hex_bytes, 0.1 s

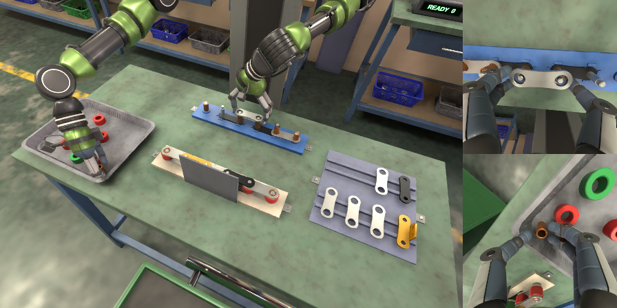R -349 563 396, 0 100 0, -42 0 91, 24, tips 0 -21 145, 12 20 147, -12 20 147. L 69 539 593, 5 100 -6, -88 7 46, 84, tips 0 51 145, 12 -51 146, -12 -49 146. Base. Camera 1439, 2 78 62, 100 -2 0

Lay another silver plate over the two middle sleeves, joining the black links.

800800800800800800CCF80080080080080080080080080080080D81E800800800734800800800800800800800800800800800800
